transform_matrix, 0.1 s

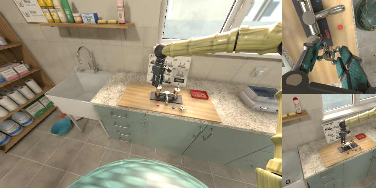R 744 -15 194, -1 0 -100, -81 58 1, 46. Base. Camera 133 13 611, 74 12 -66, 16 -99 0
matrix: -0.581 -0.814 -0.010 0.744 -0.814 0.581 0.000 -0.015 0.006 0.008 -1.000 0.194; gripper: 0.046
base: 0.000 0.000 0.000

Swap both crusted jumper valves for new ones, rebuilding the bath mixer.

matrix: -0.538 -0.843 -0.009 0.774 -0.843 0.538 -0.009 -0.032 0.012 0.002 -1.000 0.198; gripper: 0.036
